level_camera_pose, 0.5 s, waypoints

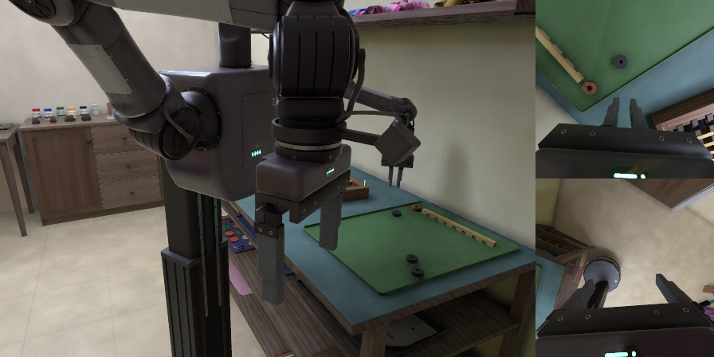R 39 219 350, 0 100 0, -57 0 -82, 110. L 482 501 1343, 0 100 0, -97 0 25, 18. Base. Camera 608, 0 34 94, 100 0 0
R510555337500600500443500418110 L621625586500600500403500525018 B500500500

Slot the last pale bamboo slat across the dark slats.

L647625564500600500406500467018
